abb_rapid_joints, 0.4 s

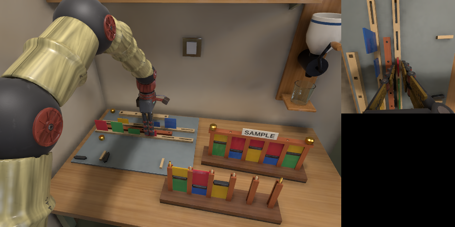R joints -31 34 28 70 1 48 -90, 619 350 878, 0 1 -100, -86 -51 0, 20. Torso joints 217. Base. Camera 119 -228 1490, 61 55 -57, 66 -75 -2
MoveAbsJ [-30.5,34.0,27.7,69.8,0.6,48.2,-90.4], vmax, fine, tool0;
g_MoveTo 20.3;
Set_torso [216.6];
Set_base [0.0,0.0,0.0];

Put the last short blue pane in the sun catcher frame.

MoveAbsJ [-30.6,34.7,28.2,69.7,0.5,47.0,-90.2], vmax, fine, tool0;
g_MoveTo 0.3;
Set_base [0.0,-0.1,0.0];
